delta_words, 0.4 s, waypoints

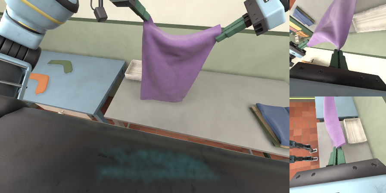R 263 137 373, -57 76 31, 20 -24 95, 2. L 1 91 422, 67 64 39, -59 13 80, 3. Base. Head 12 52. Camera 626, 0 79 62, 100 0 0

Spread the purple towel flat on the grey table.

R up 9 away 1 cw 1 tipright 3 close 2 L left 1 down 1 away 3 tipaway 3 tipleft 2 close 3 B500500500 E499500
